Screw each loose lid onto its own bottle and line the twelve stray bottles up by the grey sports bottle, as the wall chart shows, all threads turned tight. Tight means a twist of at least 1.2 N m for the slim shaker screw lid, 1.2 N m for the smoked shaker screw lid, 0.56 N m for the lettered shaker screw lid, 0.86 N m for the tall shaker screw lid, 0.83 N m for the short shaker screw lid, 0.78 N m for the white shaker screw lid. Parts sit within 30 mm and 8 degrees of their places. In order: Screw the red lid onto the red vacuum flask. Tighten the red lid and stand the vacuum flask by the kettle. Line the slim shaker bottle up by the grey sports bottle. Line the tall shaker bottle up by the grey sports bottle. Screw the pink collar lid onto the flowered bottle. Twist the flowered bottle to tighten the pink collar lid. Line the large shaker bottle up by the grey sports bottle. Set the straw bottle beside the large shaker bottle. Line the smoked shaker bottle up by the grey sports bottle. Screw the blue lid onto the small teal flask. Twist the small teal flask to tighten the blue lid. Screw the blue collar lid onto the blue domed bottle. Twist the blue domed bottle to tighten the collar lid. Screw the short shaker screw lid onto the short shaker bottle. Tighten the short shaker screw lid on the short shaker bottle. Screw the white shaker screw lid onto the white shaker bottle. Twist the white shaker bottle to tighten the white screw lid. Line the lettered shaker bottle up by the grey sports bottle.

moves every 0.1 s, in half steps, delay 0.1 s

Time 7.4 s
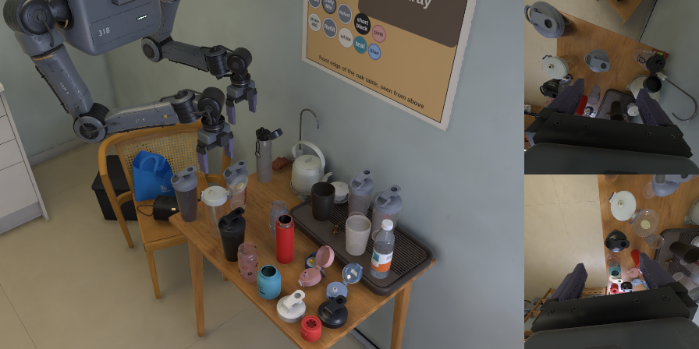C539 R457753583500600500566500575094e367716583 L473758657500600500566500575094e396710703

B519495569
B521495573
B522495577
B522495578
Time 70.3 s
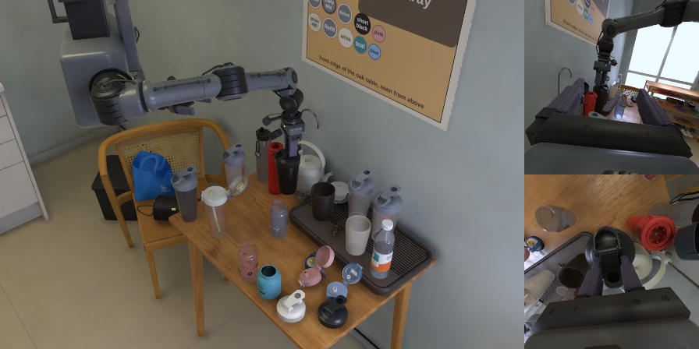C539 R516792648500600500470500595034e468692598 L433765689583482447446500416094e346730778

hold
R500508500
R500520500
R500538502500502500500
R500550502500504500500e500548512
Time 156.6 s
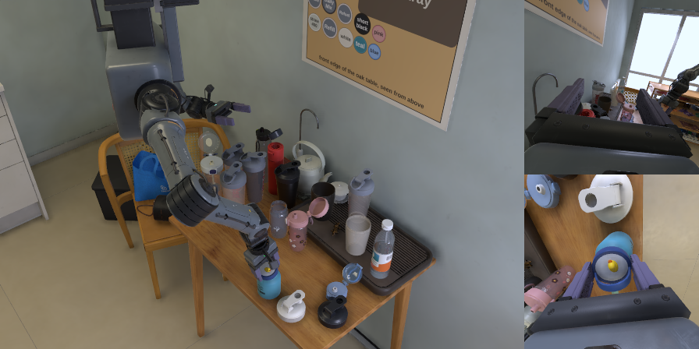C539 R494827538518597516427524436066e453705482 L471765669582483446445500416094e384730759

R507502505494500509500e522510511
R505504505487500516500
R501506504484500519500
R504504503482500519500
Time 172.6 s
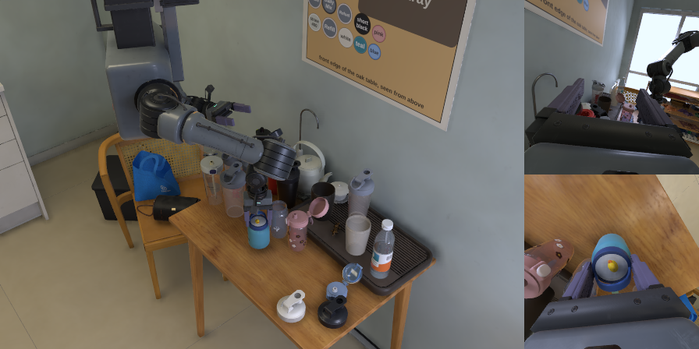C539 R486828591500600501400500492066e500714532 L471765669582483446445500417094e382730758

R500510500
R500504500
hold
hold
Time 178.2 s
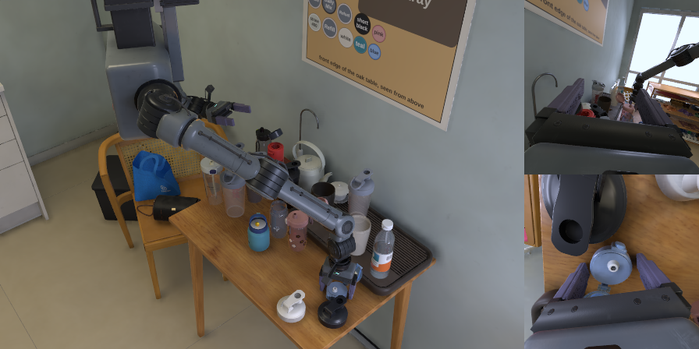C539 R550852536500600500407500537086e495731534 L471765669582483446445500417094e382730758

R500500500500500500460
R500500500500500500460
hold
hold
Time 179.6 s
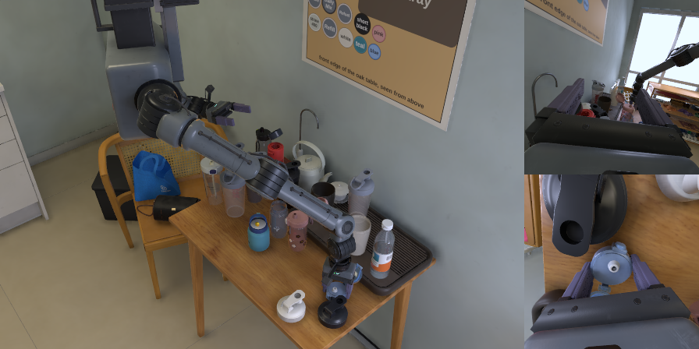C539 R550852535500600500407500537067e495730533 L471765669582483446445500417094e382730758

R500460500
R500446500
R497426504502498500500
R492412511502496500500
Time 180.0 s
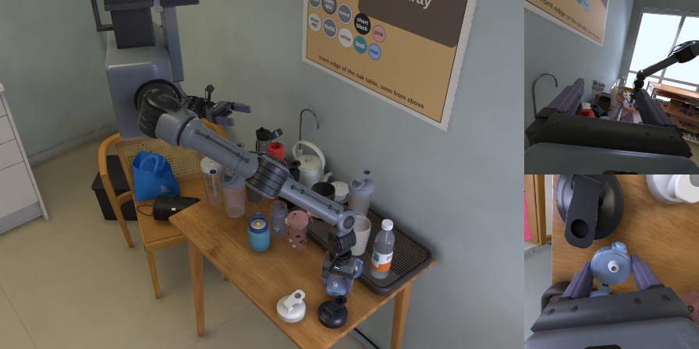C539 R550842536500600500407500536067e495720524 L471765669582483446445500417094e382730758

R484406517500492502500e491426453
R476406528500488502500
R468412538500482502500
R458420547500476500500
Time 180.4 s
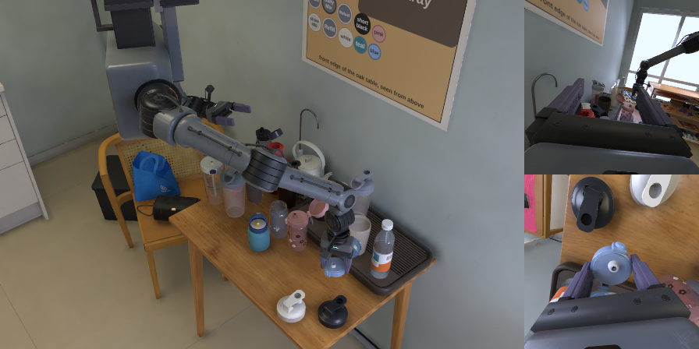C539 R546821540500600500404500529067e492705514 L471765669582483446445500417094e382730758

R450430555500470500500
R445440562502462502500
R441452570502456502500e499466496
R438462573500450502500
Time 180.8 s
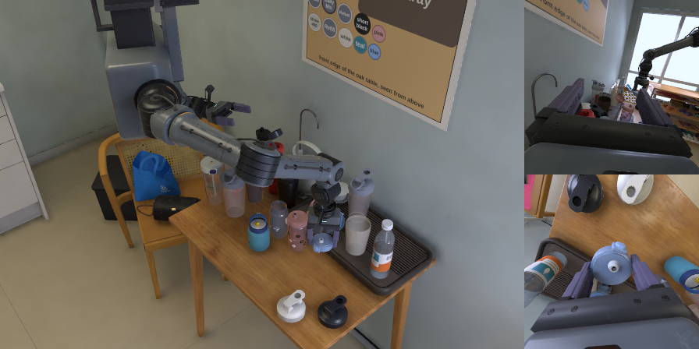C539 R534806553500600500400500504067e489697509 L471765669582483446445500417094e382730758

R434470574500444500500
R434478576500442500500
R432484576500440502500
R433488578500438502500e525490536
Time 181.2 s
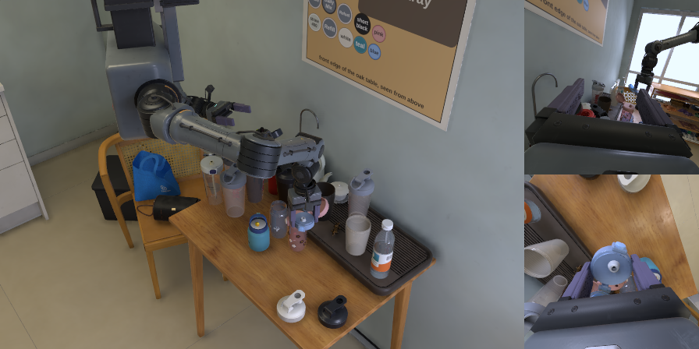C539 R519800569500600500408500462067e492694513 L471765669582483446445500417094e382730758

R433494578502438500500e529492549
R431498578502440500500e531496557
R431500578500442500500e534498564
R431502578500444500500e534502572
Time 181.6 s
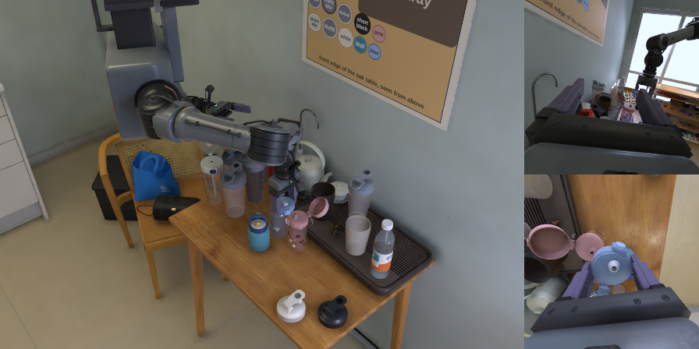C539 R504799586500600500435500424067e499692525 L471765669582483446445500417094e382730758

R433506578500448500500e533504580
R434506576500454502500
R440504567502464502500
R450504557502472500500
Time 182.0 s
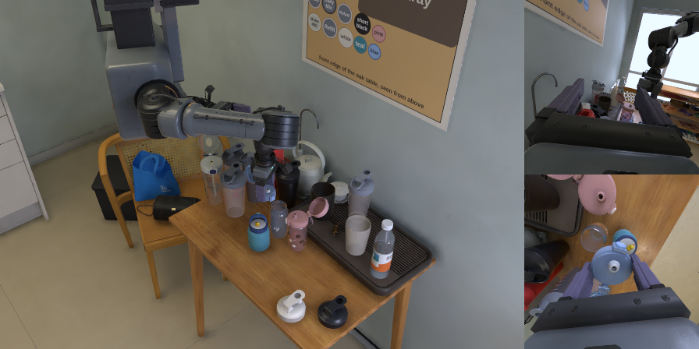C539 R489800603500600500468500405067e505694544 L471765669582483446445500417094e382730758

R465502540500480500500
R479500524500490500500
R490500510
hold
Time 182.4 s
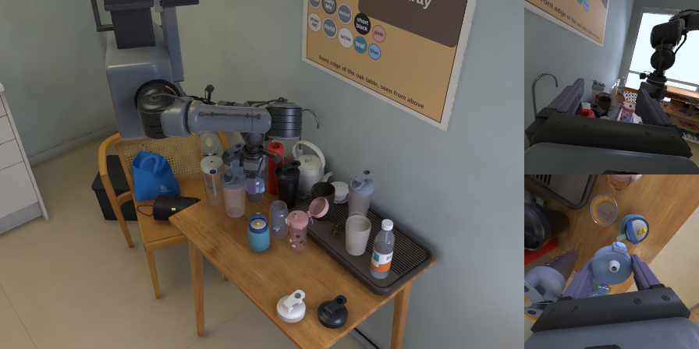C539 R482800611500600500480500402067e506696552 L471765669582483446445500417094e382730758

R500500500
hold
hold
R500500500500498500500
hold
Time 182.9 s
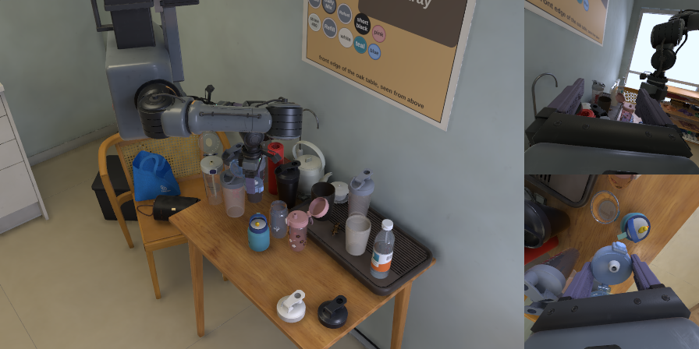C539 R482801611500600500480500402067e507696552 L471765669582483446445500417094e382730758

R500500500500500500500
hold
hold
R512498500498500502500
R525496499494500501500
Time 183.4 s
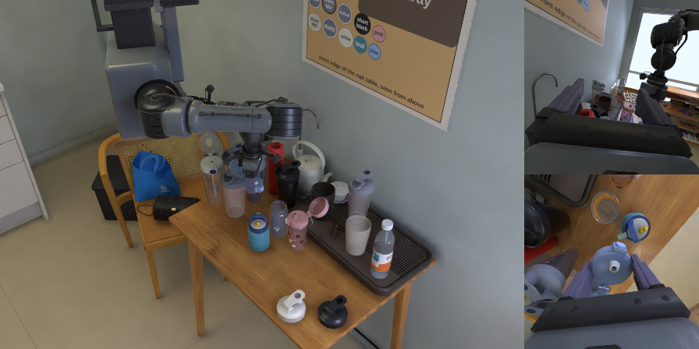C539 R483801611499600499481499402067e507695552 L471765669582483446445500417094e382730758

R546494497485500503500
R562494494476500505500
R570504496473500505500e502490564
R568522495473500505500e502500570
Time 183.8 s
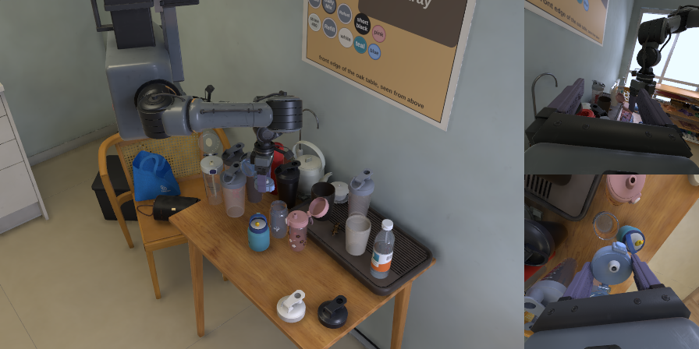C539 R495800610496599484481483403067e507693560 L471765669582483446445500417094e382730758

R552544496479500504500
R535558497487498502500
R517558497
R507546497
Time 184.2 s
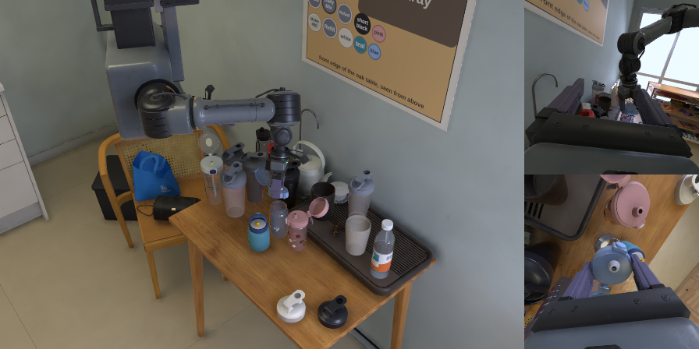C539 R504811610494596473482472406067e506700571 L471765669582483446445500417094e382730758

R503532496
R500522498
R500514500
R500508500
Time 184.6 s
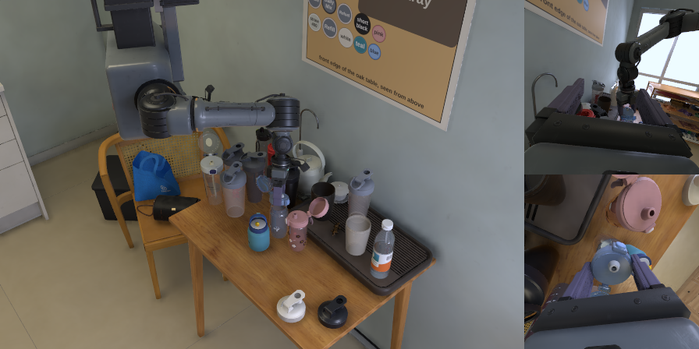C539 R504817609495596473482473405067e506703571 L471765669582483446445500417094e382730758

R499504496
R498504489
R497502485
R497502485
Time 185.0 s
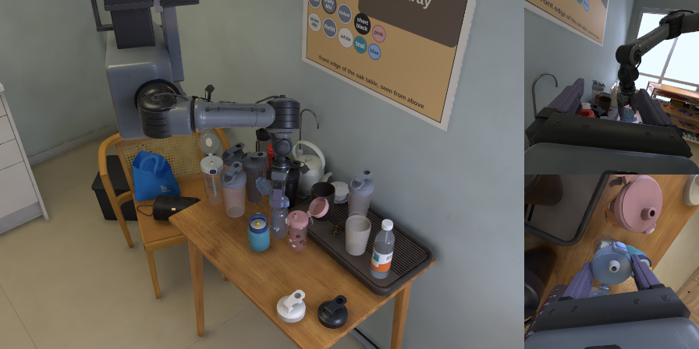C539 R504818607495596473482473405067e506704570 L471765669582483446445500417094e382730758

R500504490511500498500
R499506494523500496500
R499506494530500494500
R499506496530502494500
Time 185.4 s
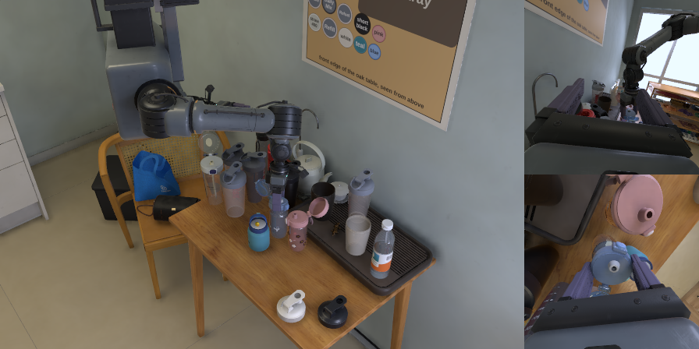C539 R504819605498599487482487403067e507703558 L471765669582483446445500417094e382730758

R498504500523502496500e491512431
R500504502515500497500e491518451
hold
hold
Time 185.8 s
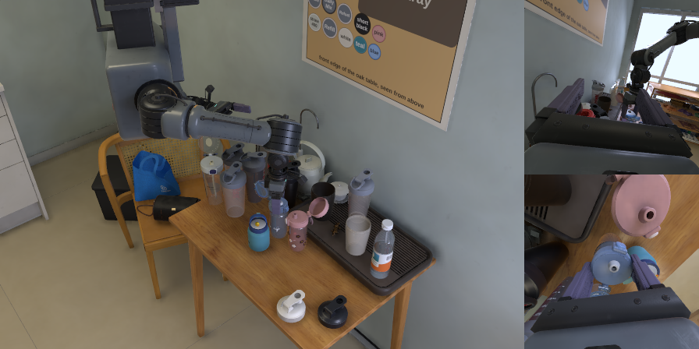C539 R503820605500600499481499402067e505706547 L471765669582483446445500417094e382730758

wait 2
R500500500
hold
R500504502502500500500
R502510502
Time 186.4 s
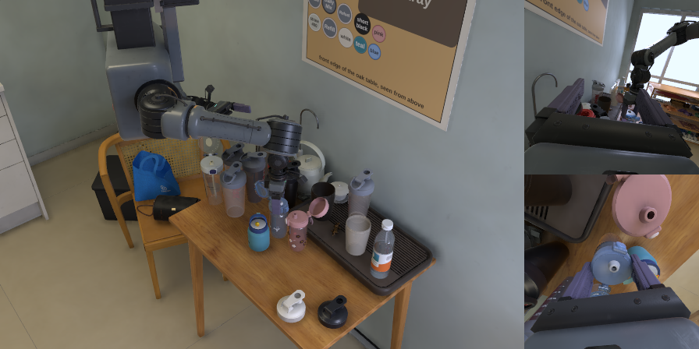C539 R503820606500600499481499402067e505706547 L471765669582483446445500417094e382730758

R502514502
R500514502
R498516502500510498500
R498516502500528498500
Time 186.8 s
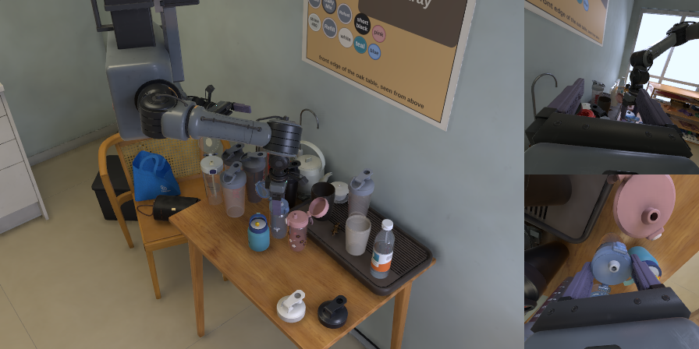C539 R504821606499600500480500402067e505707547 L472765669582483446445500417094e382730758

R498516502500550498500
R498516502500570498500
R498516502500582498500
R498516502500586498500
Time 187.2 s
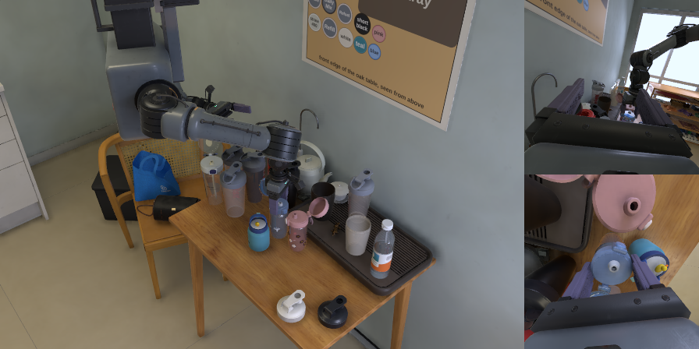C539 R504821606499600500449499414067e504710545 L472765669582483446445500417094e382730758

R498516502498588498500e493528495
R500516500500588500500e493524495
R498516500500578500500
R498516500500560498500
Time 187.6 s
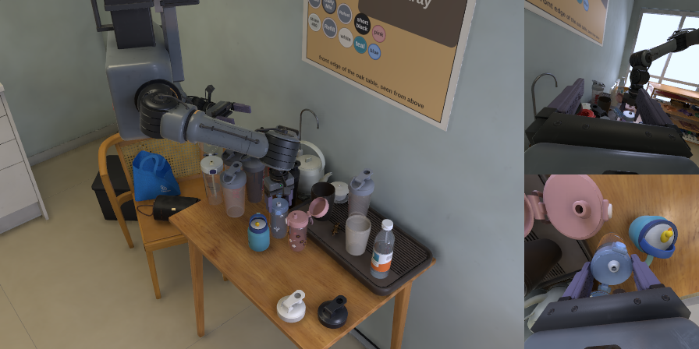C539 R504821606499600500405499469067e503715542 L472765669582483446445500417094e382730758

R498516500500538498500
R498516500500518500500
hold
hold
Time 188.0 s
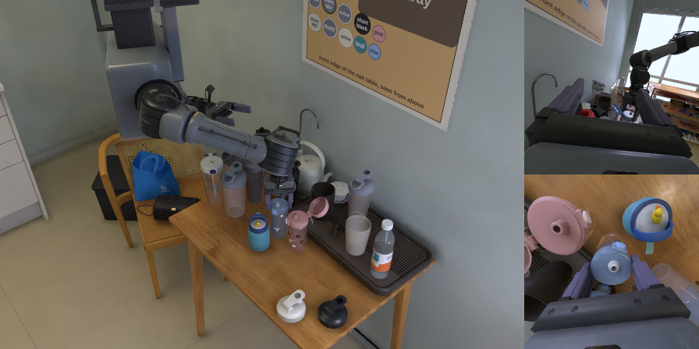C539 R504821606499600501400499492067e502717541 L472765669582483446445500417094e382730758

R496506499
R496494499
R498470500
R502444502500494500500
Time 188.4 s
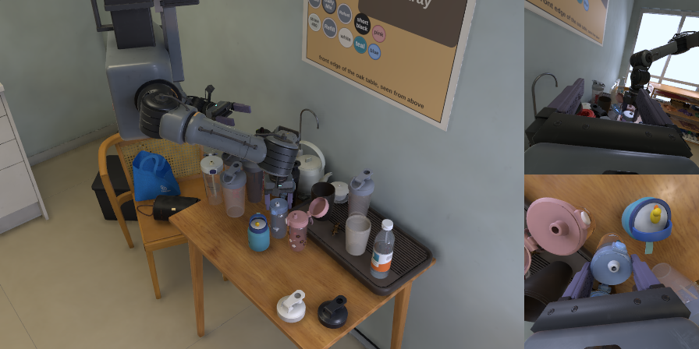C539 R503820606500600500400500493067e502716540 L471765669582483446445500417094e382730758

R503424507500468500500
R500412512500440500500e511436504
R499406516498420500500e513422515
R499404516500412500500e510406520 Le500502498
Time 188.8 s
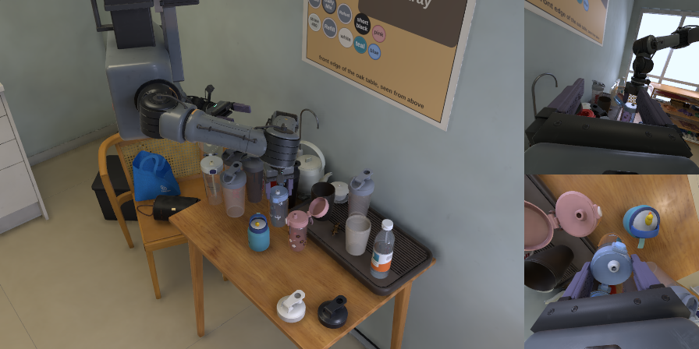C539 R503805607500600501405500469067e504707540 L471765669582483446445500417094e382730758

R498404518500410500500e504404519
R501404516500410500500e496398518
R500406518500408500500e491404516
R498404518500408500500e485420511
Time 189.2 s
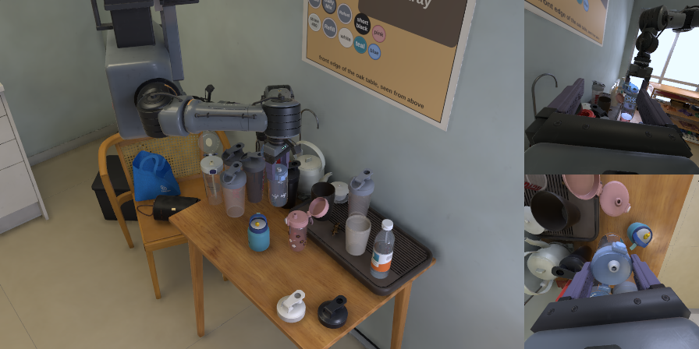C539 R503781612500600500454500411067e504680545 L471765669582483446445500417094e382730758

R498402520500410500500e479412512
R498406518500410500500e473406515
R498406518500410500500e469416510 L509498494500502500500
R498404518500408500500e468430506 L519498487502508502500
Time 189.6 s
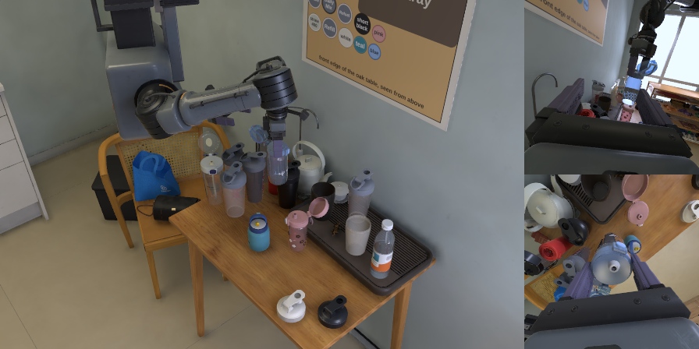C539 R503762615500600500513500401067e500665547 L471765669582483446445500417094e382730758

R498404518500408500500e468438506 L536496475505518505500
R498406518500410500500e466440507 L550492463509528508500
R501414516500410500500e466444507 L563488451511542508500
R500424512500408500500e466450507 L566486444508554510500
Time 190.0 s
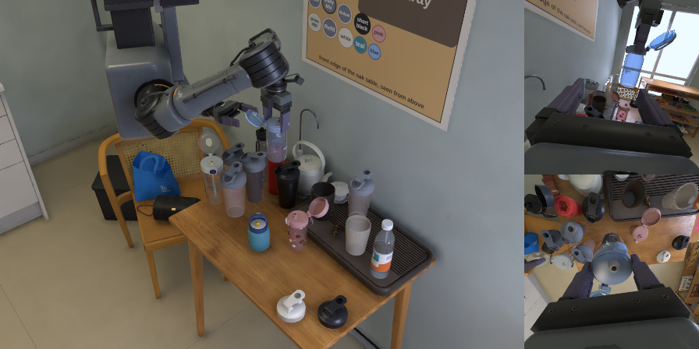C539 R502739620500600500580500439067e491648548 L481764662572489432431501427094e390730759

R500446508500408500500e472462507 L566484444505558507500
R501468506500410500500e478472506 L562484443502560502500
R500486502500410500500e483480505 L558480436496562499500
R502494500500408500500e487484504 L551476427490558498500
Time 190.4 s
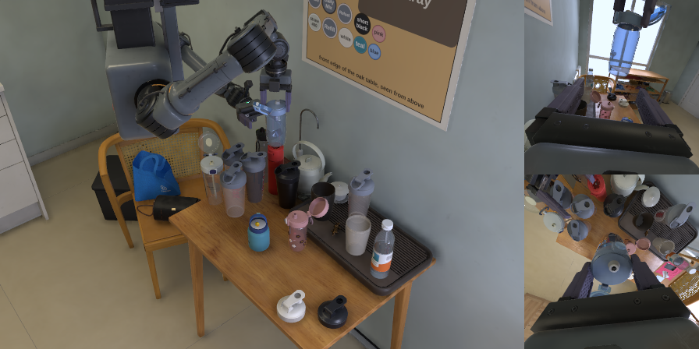C539 R502729621500600500600500496067e486642549 L493761652542492409409500458094e405735757

R500498498500408500500 L534476413488548498500
R500500500500408500500 L515476405488536498500
R500502500500410500500 L504482409492520498500
R500500500500412500500e485484505 L502486417
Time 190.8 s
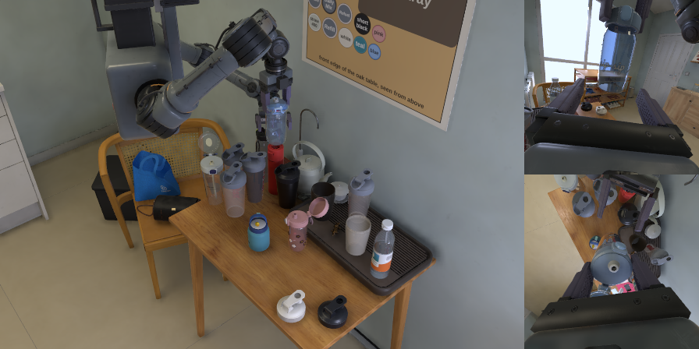C539 R502728621500600500573500568067e483638550 L502755631504483402400500496094e434745741

R500500500500420500500 L502488431
R500500500500432500500 L501490445
R500500500500452500500 L500492461
R500498500500472500500 L499496473
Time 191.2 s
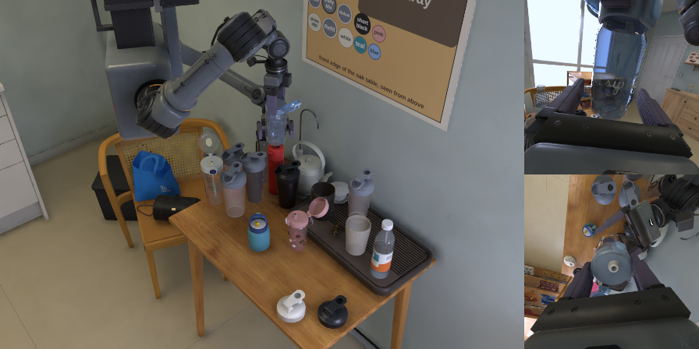C539 R502728621500600500529500596067e481636551 L502753618503482402400500497094e439747735

R500498500500488500500 L500498488
R500500500 L501500496
R500500500500500500500
hold
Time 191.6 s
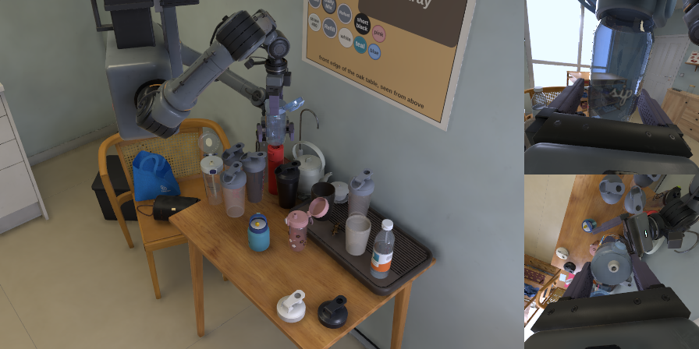C539 R502728621500600500517500599067e480635551 L502752614503483402400500497094e440748734

L500500500500500500460
L500500502500500500460
L500500502500500500460
hold
hold
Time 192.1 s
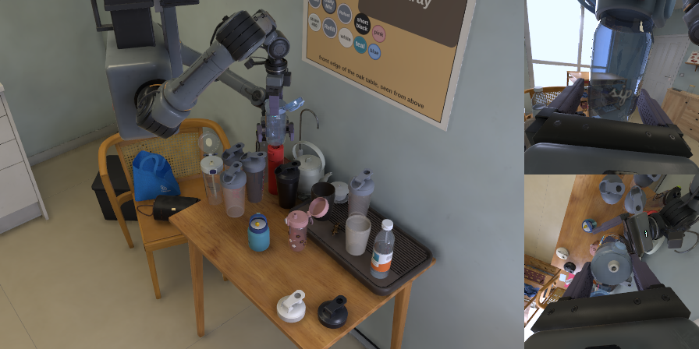C539 R502728621500600500517500599067e480635551 L502752614503483402400500497093e440748734

L500500500500500500460
L500500500500500500460
L500500500500500500490
R500500500500502500500 L500500500500500500490
R500500500500516500500 L502500500500498500490
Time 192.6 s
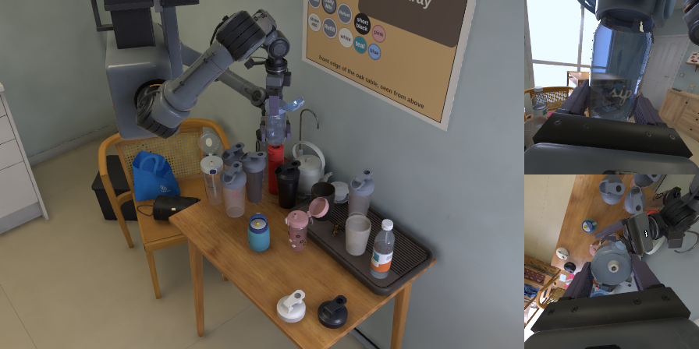C539 R502728621500600500517500599067e481635551 L502752614503483402400500497072e440748734

R500500500500538500500 L502500500500494500500
R500498500500564500500 L504500499500488500500
R500498502500584500500e509510498 L504498499500484500500
R500500502500592500500 L504500501500482502500
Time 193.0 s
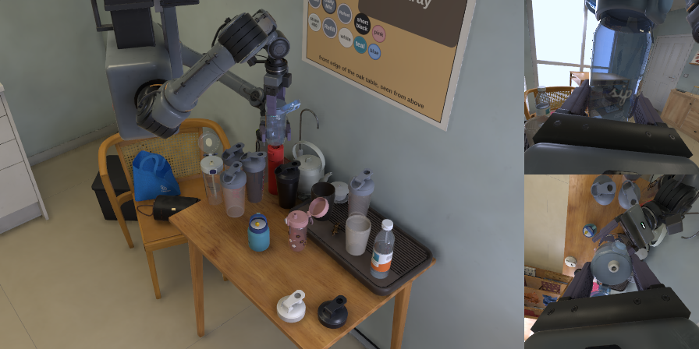C539 R502728621500600500551500586067e482637551 L503752614509483402400501491072e437750734

R500500502500594498500 L504500501500482502500
R500500502500594498500 L506500499500484500500
R500498502502594498500e509512494 L506498499500484502500
R500498502502594498500 L506498501500482502500
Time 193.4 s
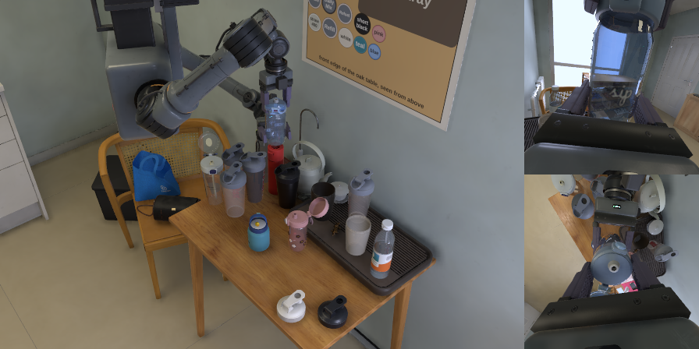C539 R502728621500600499595501531067e485640550 L503752614521483404402501478072e433752735

R500500502502594498500 L504500501500482502500
R500500502502594498500e503504495 L504500499498484502500
R502500502501594496500e494492499 L504498499498484502500
R502500502501594496500 L504498501500484502500
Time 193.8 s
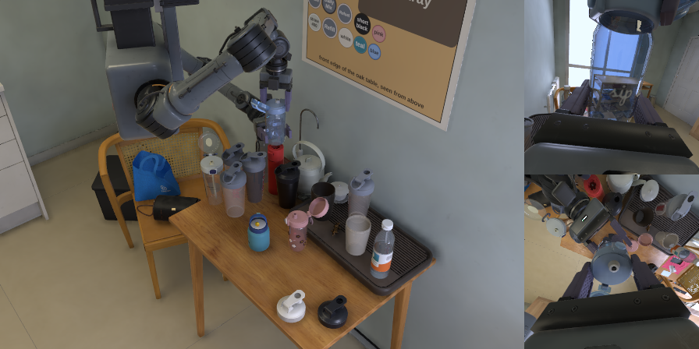C539 R502728621499600499592500461067e486641551 L504752614533482407406501466072e428755735

R500500502503594496500e503506495 L504498501499484504500
R502500500503594496500e493494496 L504498501500484502500
R500500500500594498500 L504498501498482502500
R502500500500594498500e505506497 L504498501498482502500
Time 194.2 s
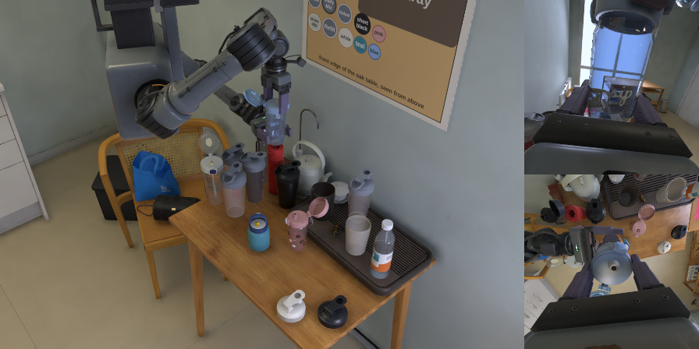C539 R502728621499600499544500410067e486642550 L505751615545483412411501455072e425757734

R502500500500594498500e496496497 L504500501500484502500
R502500500500594498500e495494497 L504498501500484500500
R500500502500594498500 L504498503498484500500
R500500502500594498500e501502496 L504498503498484500500
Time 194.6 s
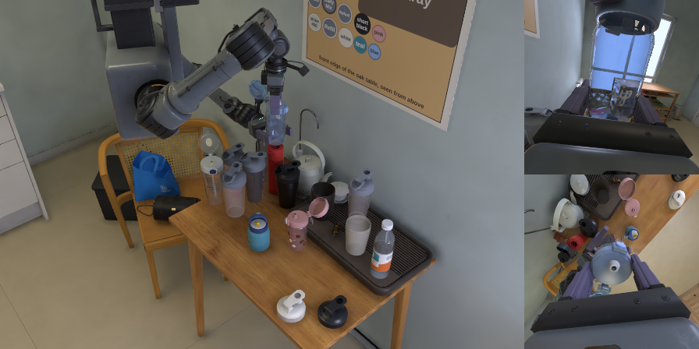C539 R502728622499600499474499404067e486642551 L506751615556483419418500443072e421760732

R502500500502594498500e495494497 L504500503500482500500
R502500500502594498500 L504498501500482500500
R502500500500592498500e507508495 L502498500500484502500
R502500500500576498500e496496499 L502498502500488502500
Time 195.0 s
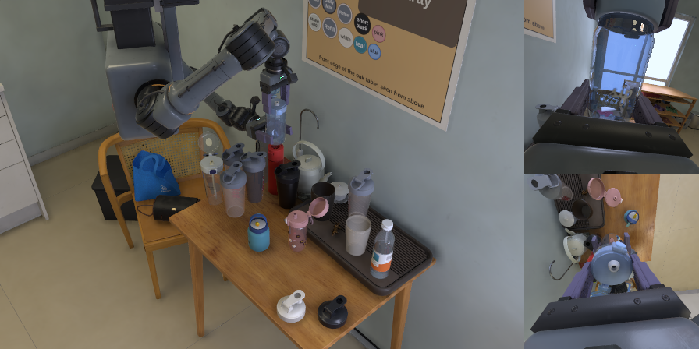C539 R502728621499600499417499444067e487642550 L507751616565483426425500433072e418764729

R502500500502558498500e493492496 L504500503500488500500
R502500500502536498500
hold
hold
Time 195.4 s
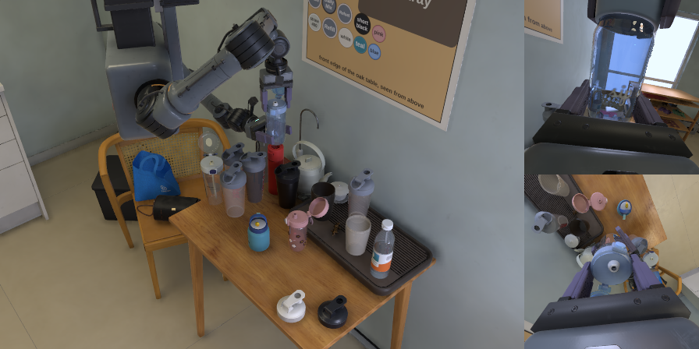C539 R502728621499600499404499473067e486641550 L507751616567483428427500432072e418764729

hold
L502500500500492500522
hold
hold
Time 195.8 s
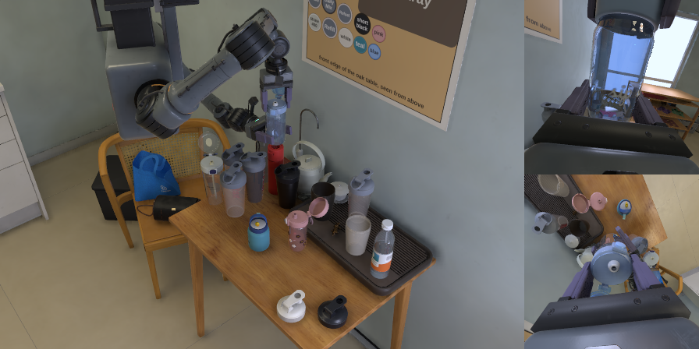C539 R502728621499600499404499473067e486641550 L507751616567483428427500432072e418764729

hold
hold
hold
L500500500
hold
